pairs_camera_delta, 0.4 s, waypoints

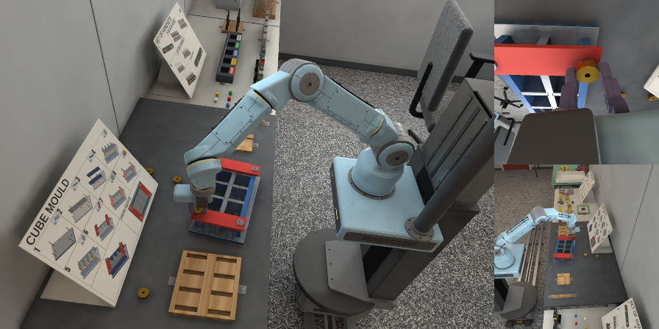R -130 130 1025, -9 70 71, -100 -4 -9, 26. Base. Camera 928, 10 -69 -71

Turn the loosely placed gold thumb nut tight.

position x=-5 y=+7 z=-7 rotation rx=-4.0 ry=+36.0 rz=+36.1 grip=-26 | base forward=+0 left=+0 turn_left=+0.0
